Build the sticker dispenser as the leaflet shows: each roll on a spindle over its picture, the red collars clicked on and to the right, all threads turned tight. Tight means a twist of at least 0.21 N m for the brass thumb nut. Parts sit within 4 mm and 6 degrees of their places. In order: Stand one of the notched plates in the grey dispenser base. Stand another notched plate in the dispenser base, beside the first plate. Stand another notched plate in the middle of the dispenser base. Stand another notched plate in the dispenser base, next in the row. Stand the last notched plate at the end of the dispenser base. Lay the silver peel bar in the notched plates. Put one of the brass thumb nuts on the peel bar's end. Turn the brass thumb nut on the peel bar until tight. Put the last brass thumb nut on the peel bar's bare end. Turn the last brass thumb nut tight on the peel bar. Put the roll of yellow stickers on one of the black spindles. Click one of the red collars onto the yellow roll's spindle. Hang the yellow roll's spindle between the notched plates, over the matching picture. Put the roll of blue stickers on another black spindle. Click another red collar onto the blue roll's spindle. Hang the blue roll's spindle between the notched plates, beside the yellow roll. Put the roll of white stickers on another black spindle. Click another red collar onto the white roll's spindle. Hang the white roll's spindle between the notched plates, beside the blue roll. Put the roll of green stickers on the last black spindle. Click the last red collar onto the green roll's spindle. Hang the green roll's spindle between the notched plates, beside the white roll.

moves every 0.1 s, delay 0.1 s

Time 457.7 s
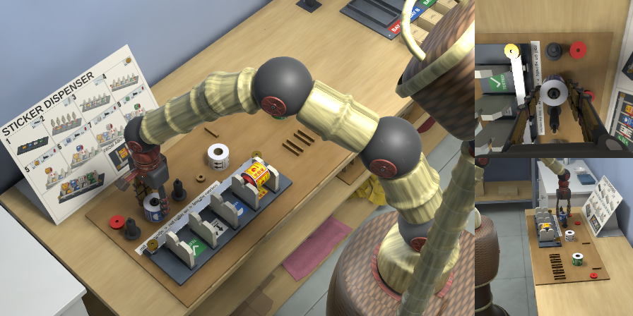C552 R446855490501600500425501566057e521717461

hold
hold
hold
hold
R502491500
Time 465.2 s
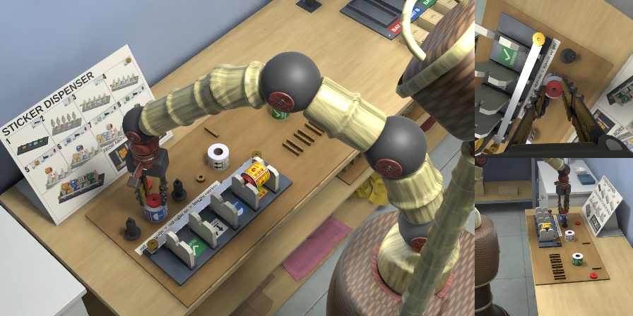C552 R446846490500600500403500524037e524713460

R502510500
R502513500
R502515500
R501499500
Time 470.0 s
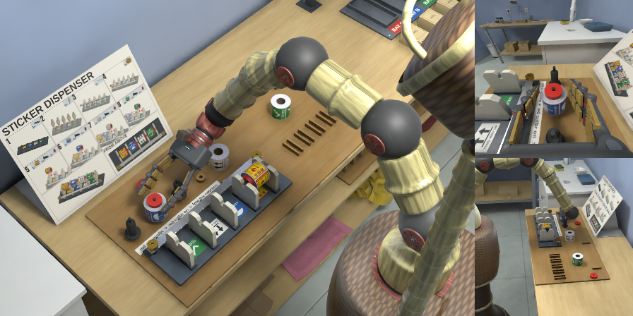C552 R447852491441542432425501566067e533735495

R501516500
R502507500
hold
R501498500
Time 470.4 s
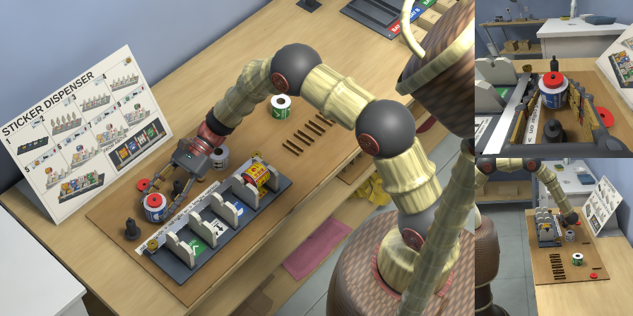C552 R447858491440542431425501566057e531742497

hold
hold
hold
hold
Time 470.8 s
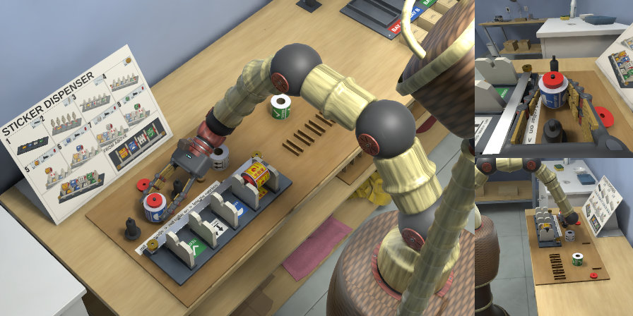C552 R447858491440542432425501566056e531742497

R501491500
R501482500
R502467500
R503455499
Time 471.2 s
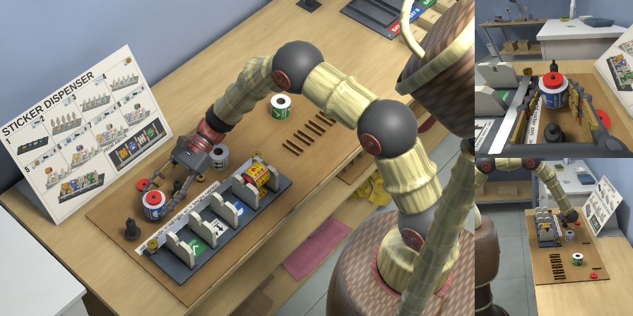C552 R447854491440542432425501566056e532739496

R504446499501499499500
R508445499504499496500
R519454501511499490500
R532467501519500483500
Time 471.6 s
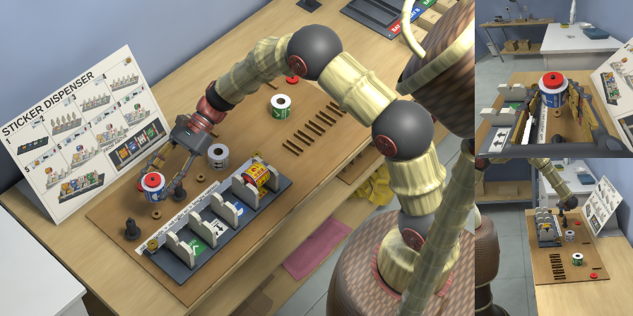C552 R449833491442548434425501566056e538723490

R540482501523500478500
R542492501525500477500
R541499502525500476500
R541500504526500476500
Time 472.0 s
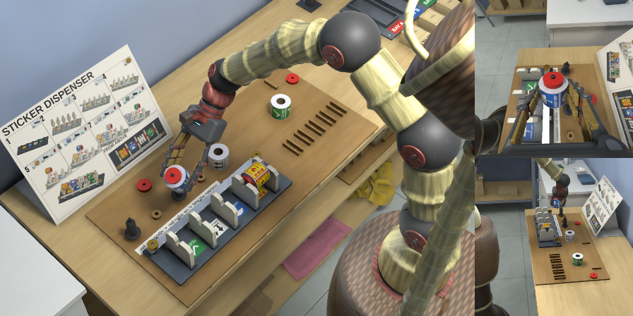C552 R466827491462581456426501567056e550701473

R541500504526499476500
R542499503526499477500
R542499502526500477500
R541500502526501477500
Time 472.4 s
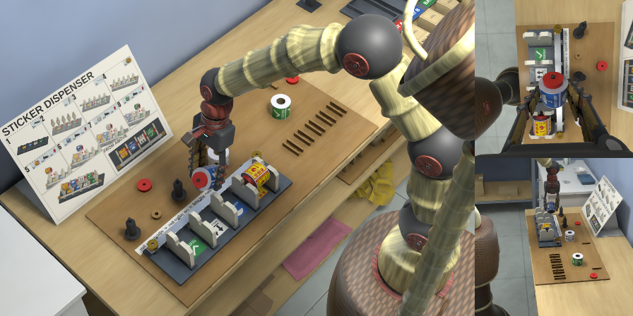C552 R483828492493599490426501567056e556691459

R535507503523500479500
R528515503518500484500
R517518503510500490500
R507516502504500496500
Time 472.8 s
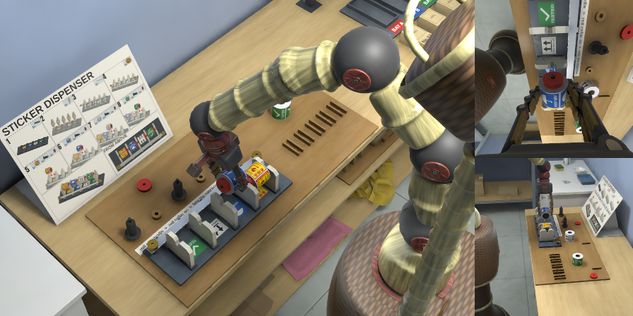C552 R496832493519596519427501568056e553690451

R502508501
R502502499
R502498499
hold
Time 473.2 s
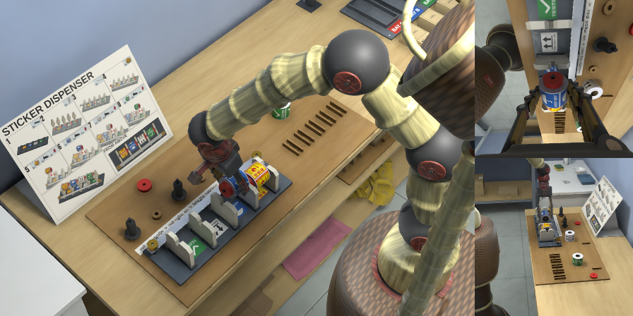C552 R497836494520596521426501568056e550693451

hold
hold
hold
hold
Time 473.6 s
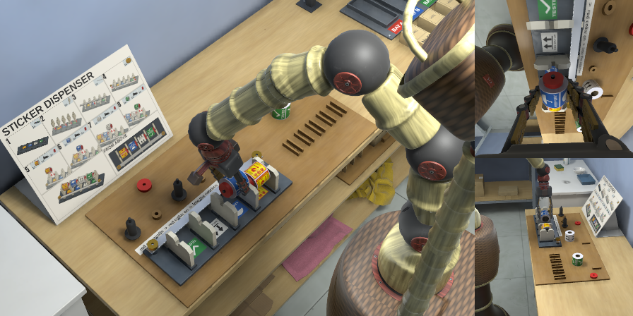C552 R497836494520596521426501568056e550693451

hold
R502500501
R502502502
R502504502
R501504501
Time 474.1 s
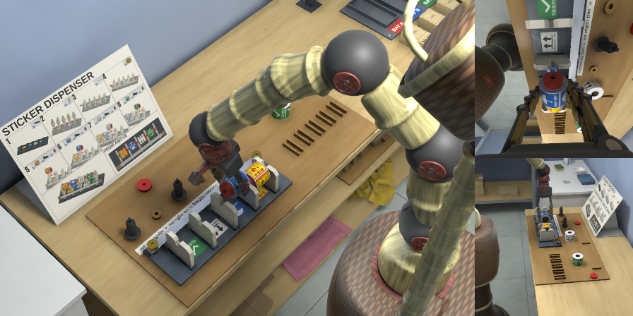C552 R497837494520596521426501568056e550693452

R502504500
R503503501
R504503502
R502503501501500500500
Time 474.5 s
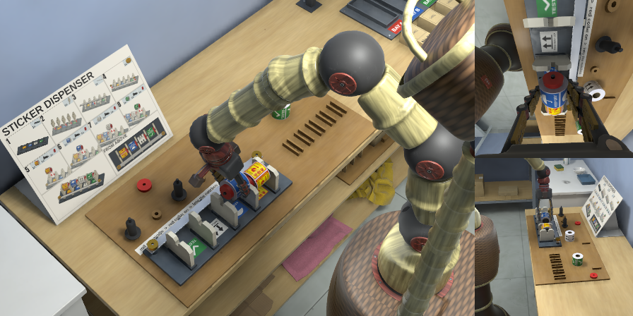C552 R497839494520596521426501568056e549694452

R501503499502500499500
R499503498503500497500
R499503498503500496500
R500504499504500496500
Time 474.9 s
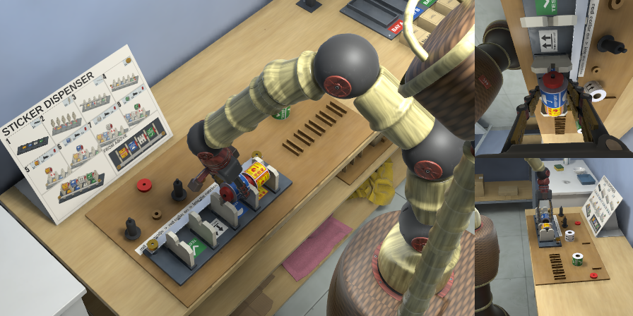C552 R497841494523594524427501568056e546696452

R501504499504500497500
R501504499504500497500
R501503499503500498500
R501504499502500498500
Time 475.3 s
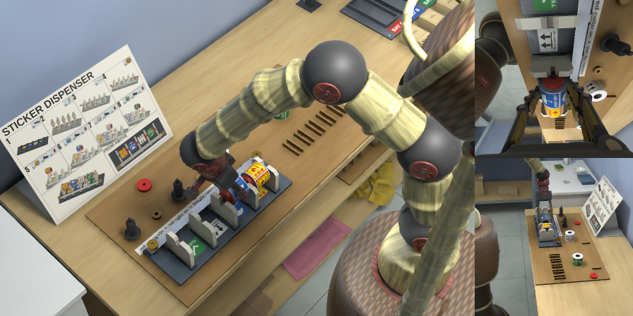C552 R497844494528591529427501568056e542699452

R501504500
R501504501
R501504501
R502504500
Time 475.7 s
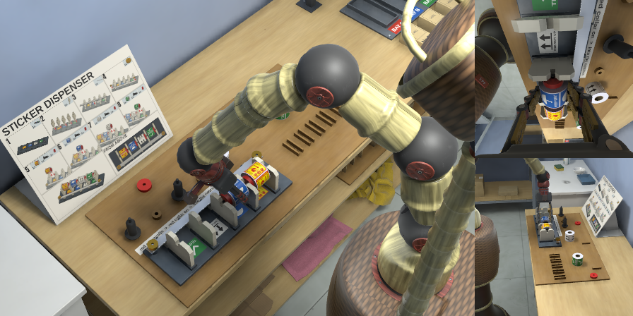C552 R497846494530591530427501568056e539701452

R502503500
hold
hold
R501499500500500500514
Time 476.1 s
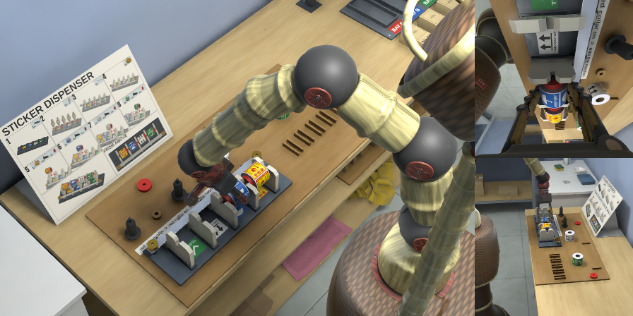C552 R497847494529591530427501568056e538701452

hold
hold
hold
hold
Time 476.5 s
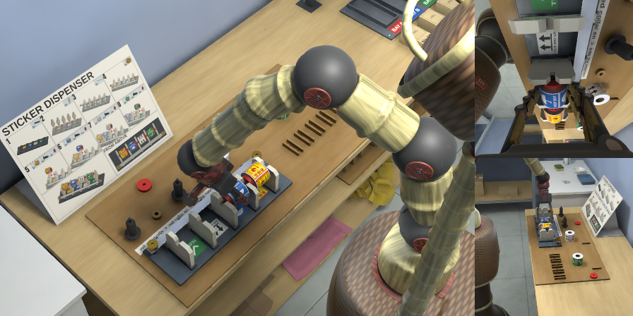C552 R497848494530591530427501568064e538702452

hold
hold
hold
hold
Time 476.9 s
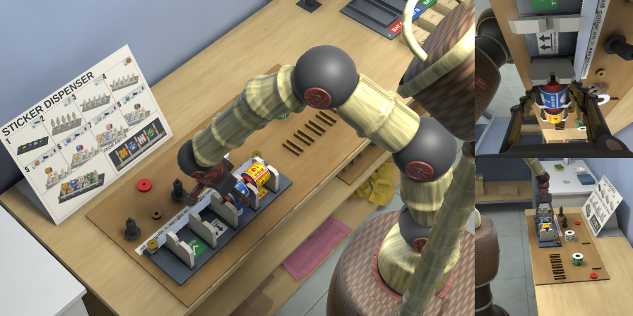C552 R497848494530591530427501568070e538702452

hold
hold
R502493500
R502484500
R501471503499500501500
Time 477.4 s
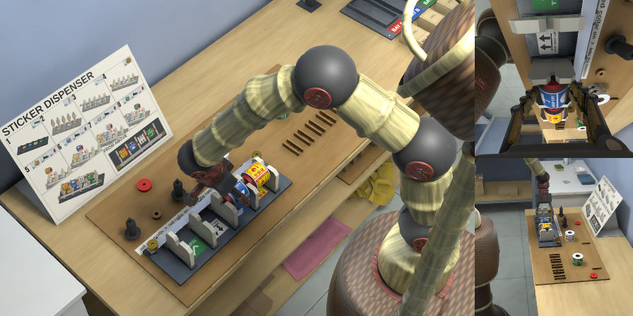C552 R497847494530591530427501568070e538701452

R499462508498500502500
R496464522495500505500
R492474537492500508503
R489486549490500509503
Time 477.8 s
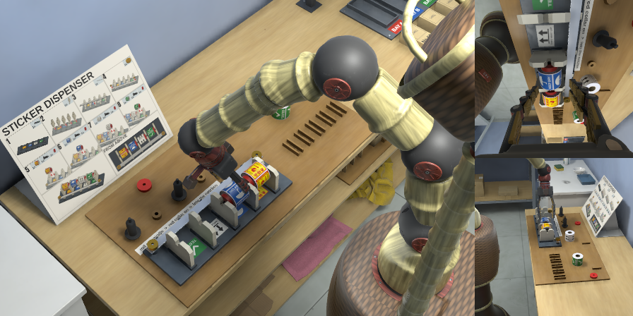C552 R496834497526593527426501568070e547695452

R487494553489500510503
R488499551489500510503
R488501549490500511500
R490510543491500510500
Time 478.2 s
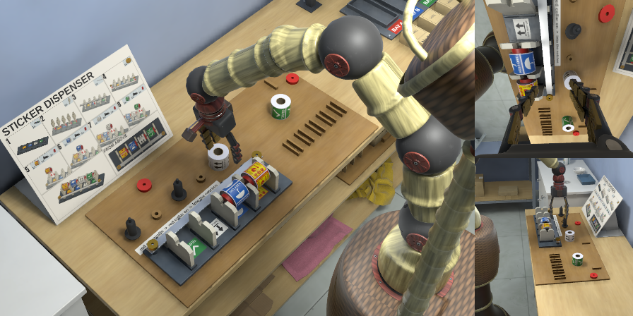C552 R490831519513599511426502568073e549696465

R493520535493500508500
R496530521496500505500
R498532509
R500526501
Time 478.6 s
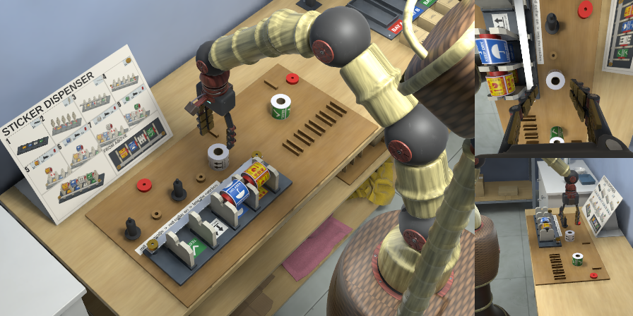C552 R486839534502600499426502568073e546703478

R501517498501500501500
R501508498
R502502499
hold
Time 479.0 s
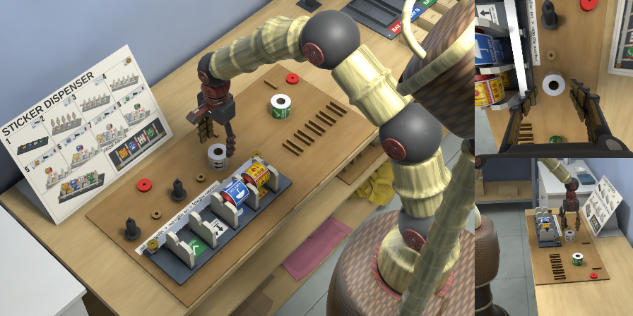C552 R486848534501600500426501568073e544707481

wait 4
R501499499
hold
R501498499
hold
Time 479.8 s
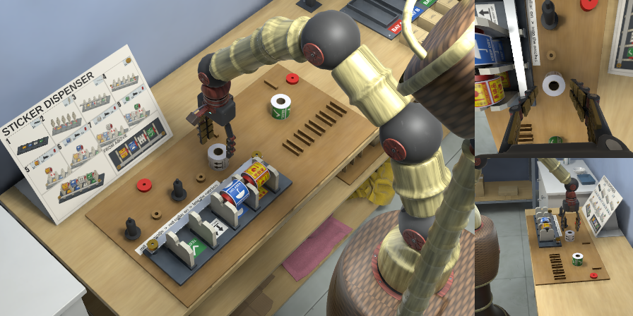C552 R486848534501600500426500568073e544707481

hold
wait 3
R501503499
R501509499
R501517499
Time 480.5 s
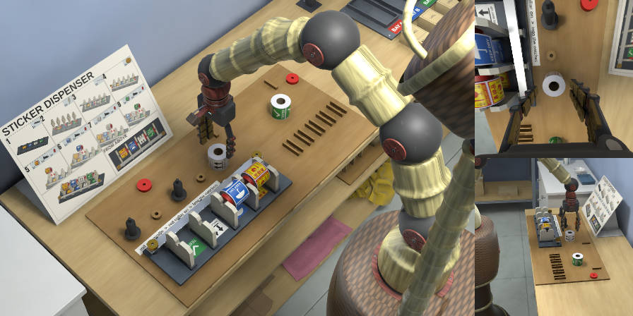C552 R486849534501600500426501568073e543708481

R501521500500500500474
R501519500
R501513500
R501505500
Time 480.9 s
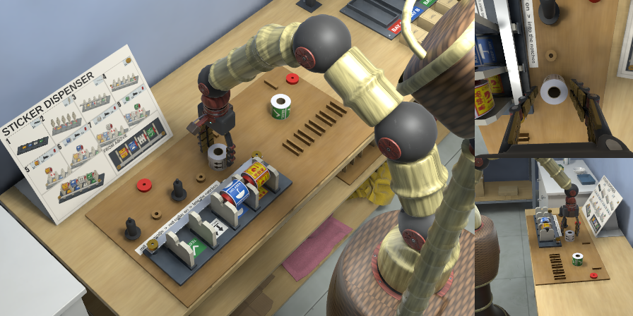C552 R486858534501600500426501568072e540712484

hold
hold
hold
hold
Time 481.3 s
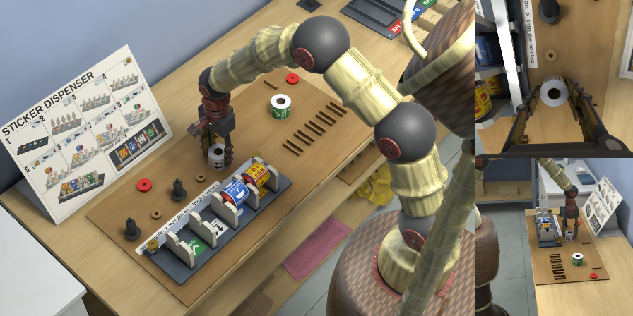C552 R486859534501600500426501568056e540713484

hold
R501492500
R501484499
R501471499
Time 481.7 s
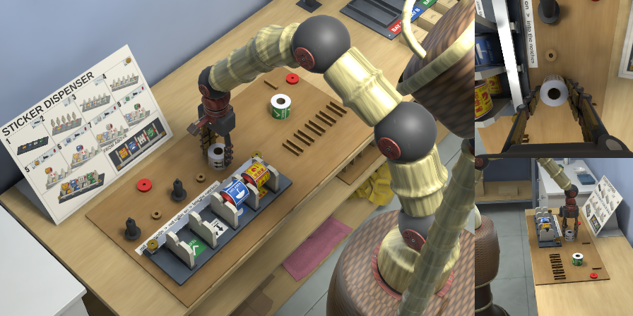C552 R486857534501600500426501568056e540713484

R500461497
R492456490
R484459480
R475471470
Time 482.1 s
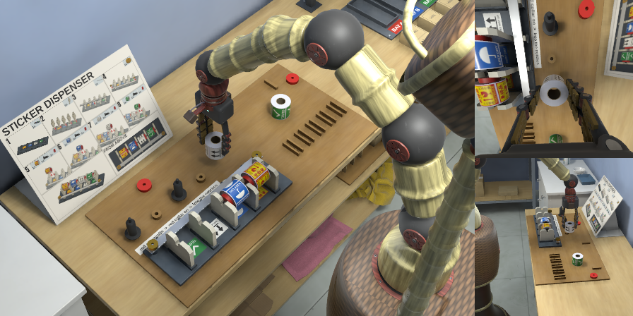C552 R484842531500600500427500568056e544705479

R468484463
R465492461499500500500
R466494461
R470494463
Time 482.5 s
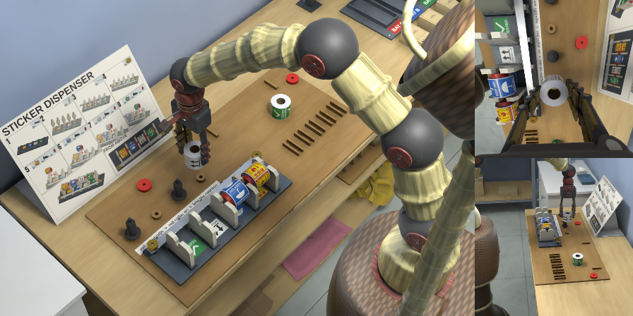C552 R470836516501600500427501568056e541703470

R474495468
R484501480
R494506492
R500505499
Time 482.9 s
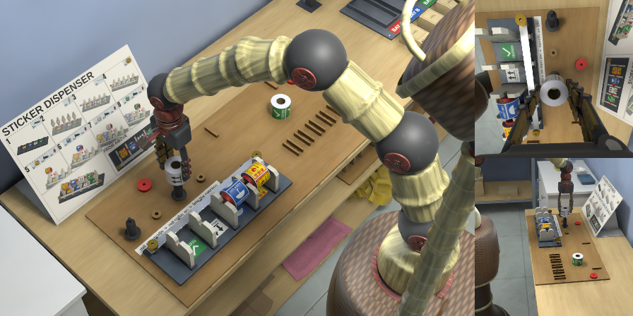C552 R460836504501600500426501568056e535704465

hold
hold
hold
hold
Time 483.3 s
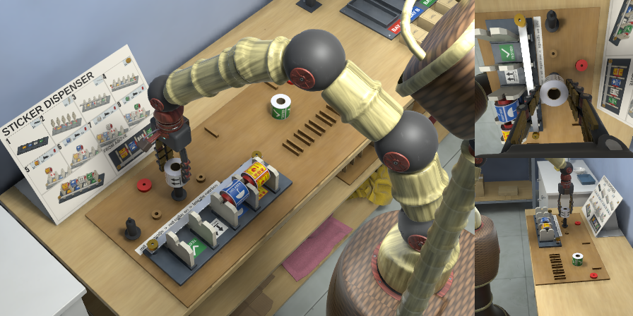C552 R460837505501600500427501568056e535704465

hold
hold
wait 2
R502498501
hold
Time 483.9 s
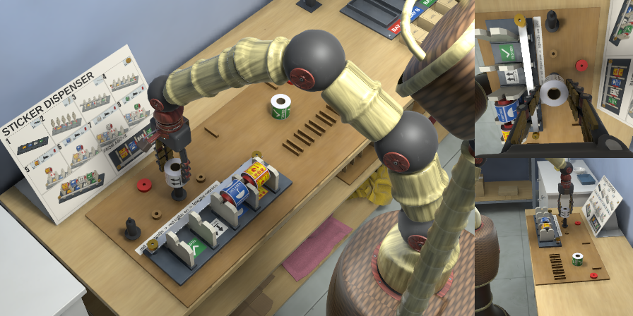C552 R460837505501600500427501568056e535704465

R502498501
hold
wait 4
R501503500
R501508500
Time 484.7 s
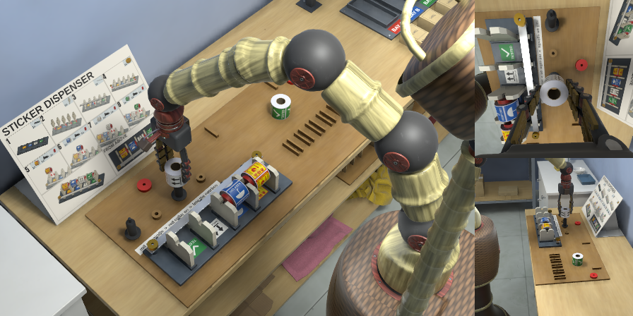C552 R460837505501600500427501568056e535704465

R502511500
R502512500
R502514500
R501517500
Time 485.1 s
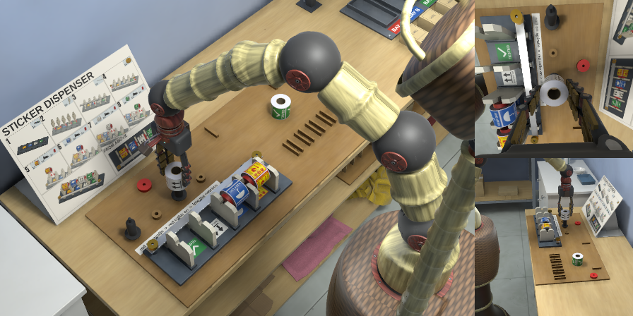C552 R460842505501600500427501568056e533707466

R501520501
R501521500
R501518500
R502512500
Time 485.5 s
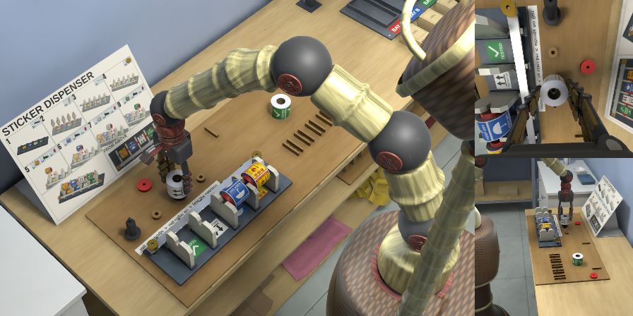C552 R460851505501600500427501568056e529711468

R502505500
R502499500
hold
hold
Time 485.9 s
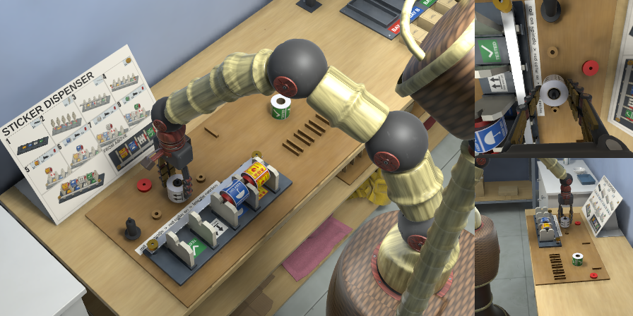C552 R460855505501600500427501568056e528713469

R501499500500501500514
hold
hold
hold
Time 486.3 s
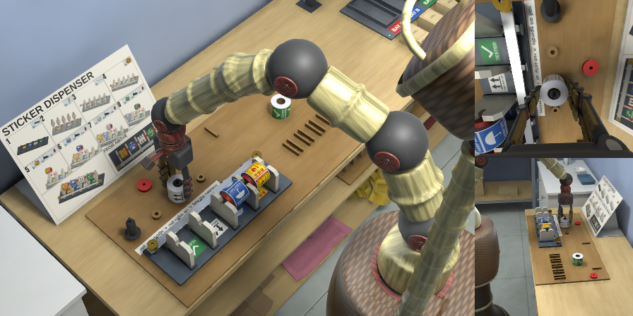C552 R460855505501600500427501568057e528713469

hold
hold
hold
hold
R501491500
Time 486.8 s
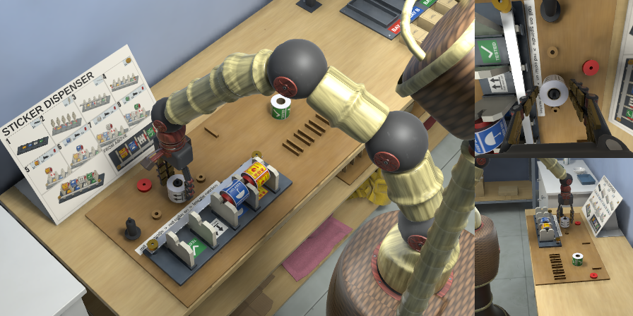C552 R460855505501600500427501568070e528713469

R501483500
R499470501
R495462503
R480462509
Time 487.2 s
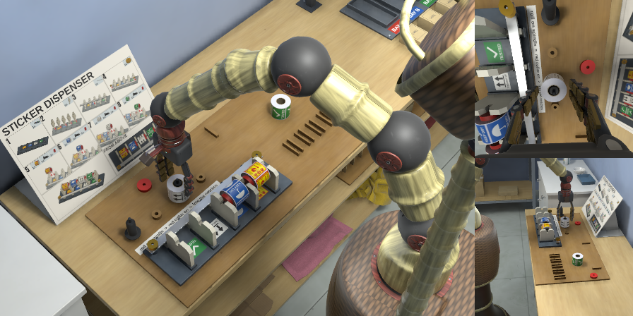C552 R460849505501600500427501568070e530710467

R466472514499500500484
R457490517
R456505517
R467520513
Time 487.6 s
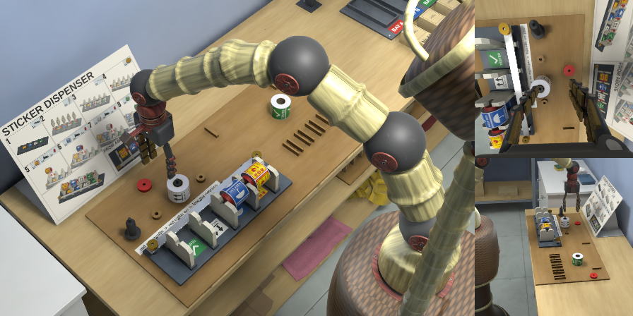C552 R447837510501600499427501568070e526712469

R479529508
R492534503
R499533501
R501526500
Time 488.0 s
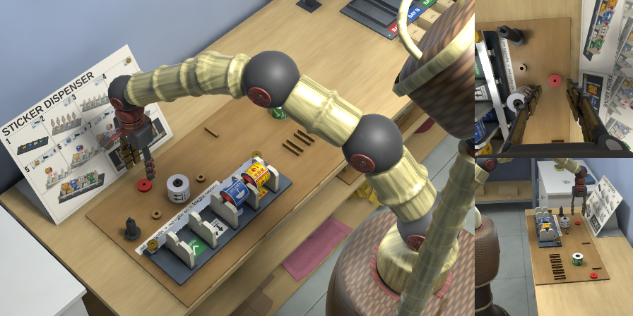C552 R436849514502600499427502569054e517725473

R501518500
R501508501
R502502500
hold
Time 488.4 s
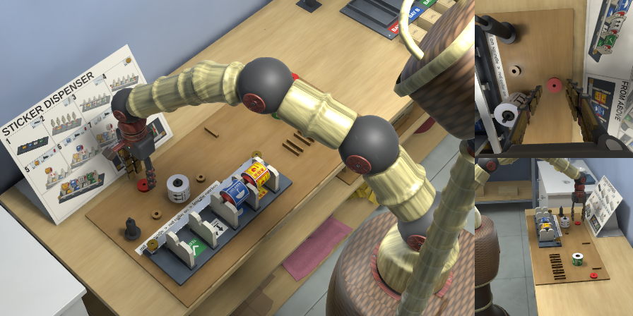C552 R436858514501600499427501568054e514730474

hold
hold
hold
hold
R501504500
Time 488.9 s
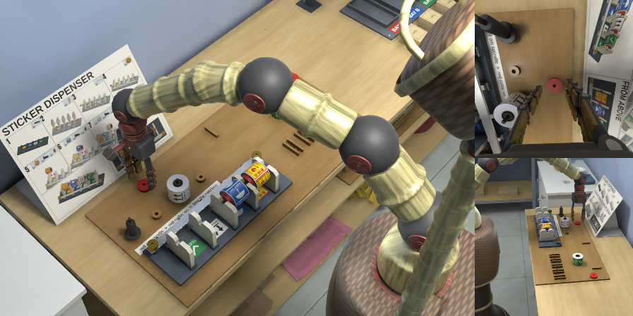C552 R436858514501600499427501568054e515729474

R501509500501499500475
R501513500
R501511500
R502506500
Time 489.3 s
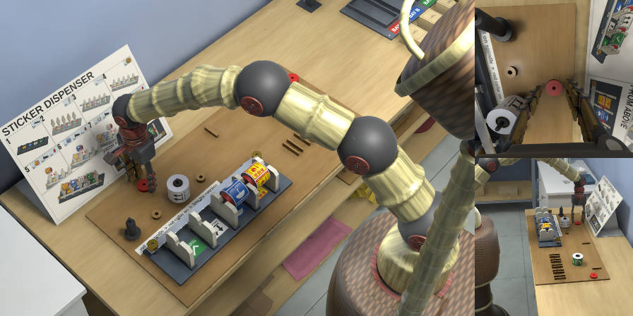C552 R436862514501600500427501568054e513732474

hold
hold
hold
R501499500
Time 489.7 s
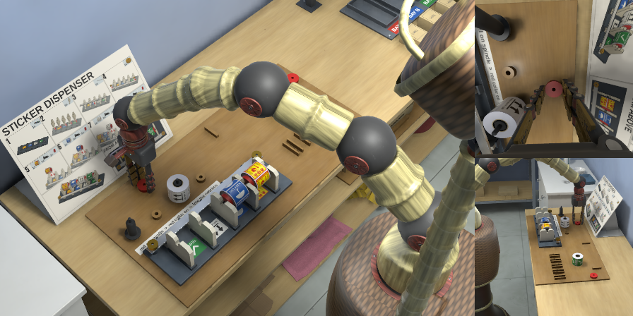C552 R436863514501600500427501568037e513733475

hold
hold
R501493500
R502485500
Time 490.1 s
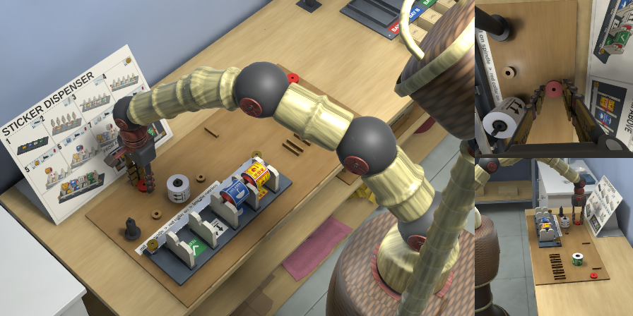C552 R436863514501600500427501568037e513733475

R503472499
R507463498
R517459495
R528460491
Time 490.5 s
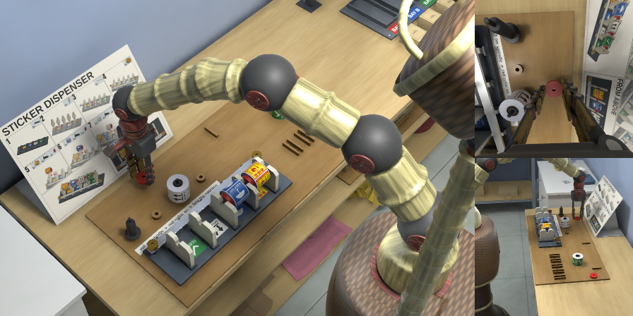C552 R437852513500600500427500568037e516726473

R538468487
R543477485
R542485486
R535490488
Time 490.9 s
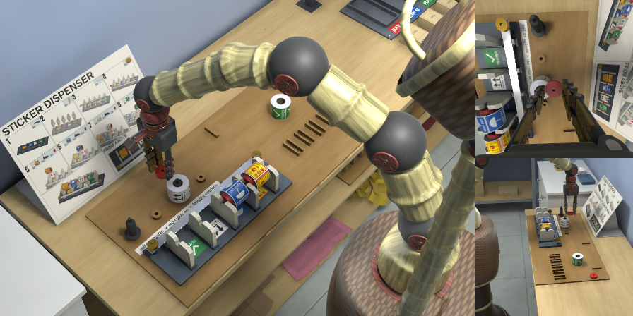C552 R453840508500600501426499568037e528711468

R521500493
R508508498
R502508500
hold
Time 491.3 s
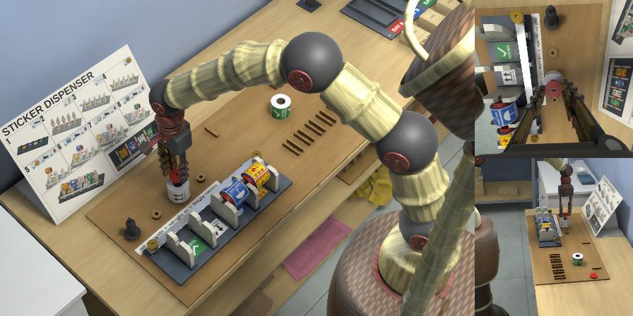C552 R460841505501600500427501568037e533706466

hold
hold
hold
hold
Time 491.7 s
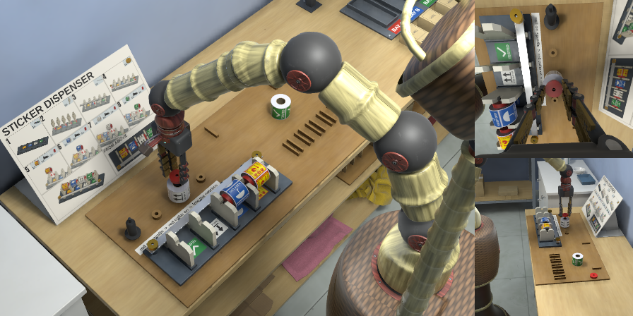C552 R460841505501600500427501568037e533706466

R500499501
hold
hold
hold
